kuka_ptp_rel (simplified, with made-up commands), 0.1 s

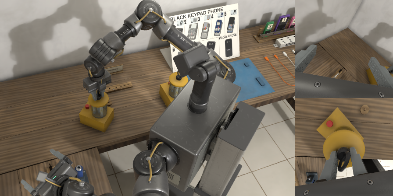R joints 118 -1 -108 93 -70 27 24, 489 3 193, 0 0 -100, -33 -94 0, 26. L joints 82 124 -38 143 -47 13 -41, 334 471 413, 90 -16 -40, -8 -97 21, 110. Torso joints 676. Base. Camera -173 770 1405, 31 -56 -77, -84 -55 7

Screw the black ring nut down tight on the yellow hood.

R: PTP_REL {A1 -0.05, A2 0.06, A3 0.18, A4 -0.04, A5 -0.19, A6 -0.04, A7 11.06}
R: GRIP(18.4)
L: PTP_REL {A1 -0.14, A2 -0.04, A3 0.23, A4 -0.05, A5 -0.04, A6 0.05, A7 0.10}
